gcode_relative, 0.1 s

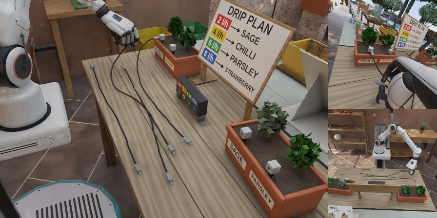R 533 451 117, 12 15 -98, 77 -64 0, 0, tips 25 50 154, 27 80 156, 9 64 89, -14 60 79, -31 60 72. Base. Camera 211 -817 683, 31 75 -59, 92 -38 0

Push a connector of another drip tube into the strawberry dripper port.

G91 G1 X9.8 Y-14.9 Z2.2 A0.0 B0.1 C-5.6 S0.0
